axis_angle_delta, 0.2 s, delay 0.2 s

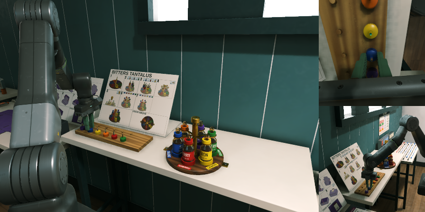R 508 331 43, 0 0 -100, -100 -7 0, 20. Base. Camera -147 -441 494, 81 47 -35, 49 -87 -2

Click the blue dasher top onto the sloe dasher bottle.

position: 0.0 -0.1 0.0; rotation: 0.52 -0.86 0.00 0.4; gripper: 0.0
base: 0.0 0.0 0.0
